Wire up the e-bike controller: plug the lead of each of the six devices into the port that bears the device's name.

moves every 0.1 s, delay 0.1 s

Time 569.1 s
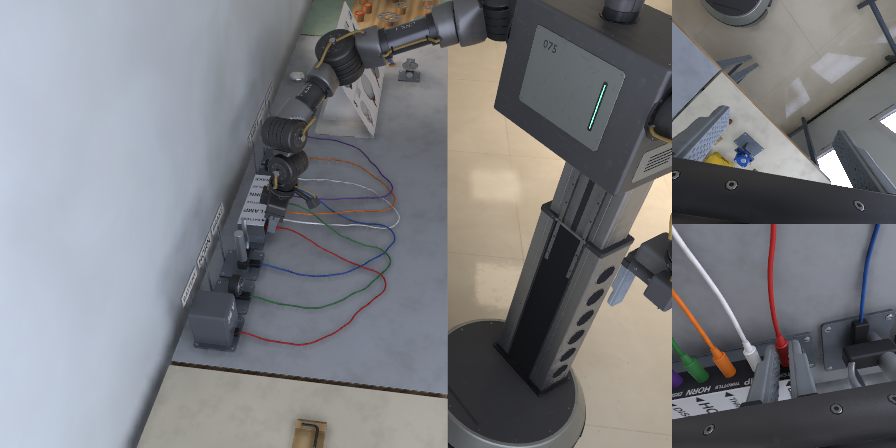C543 R460763524475597503488500401012e502668569 L607658367499600500550500413110e666574381

R499500501
R501500501
R501500501500500500500
hold
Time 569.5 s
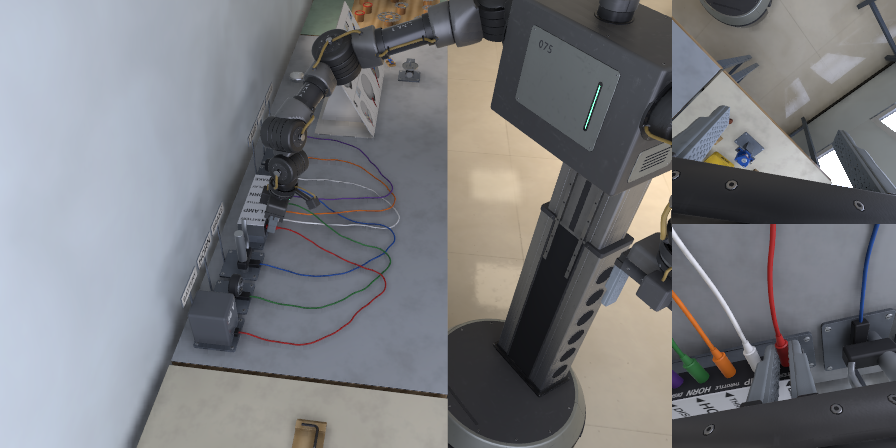C543 R460763524474597503488500401012e502668570 L605658367500600500550500413110e666574381

hold
hold
R501500500500500500510
R501500500500500500509
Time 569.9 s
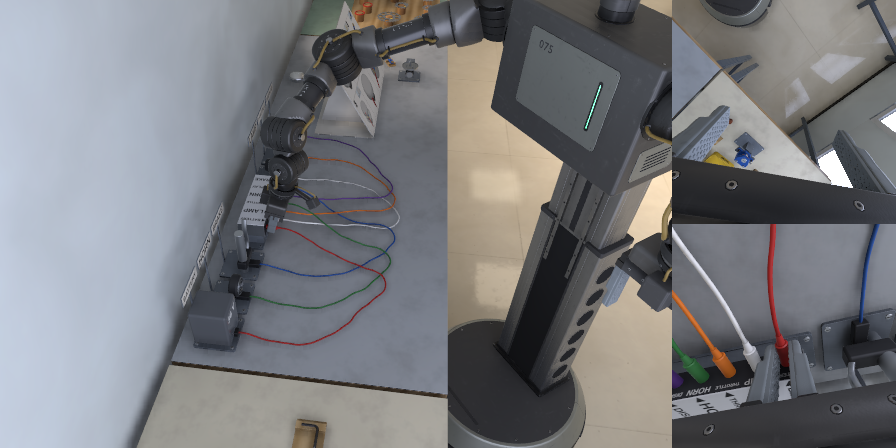C543 R460763524474597503488500401012e502668570 L605658367500600500550500413110e666574381

hold
hold
R500500500
hold
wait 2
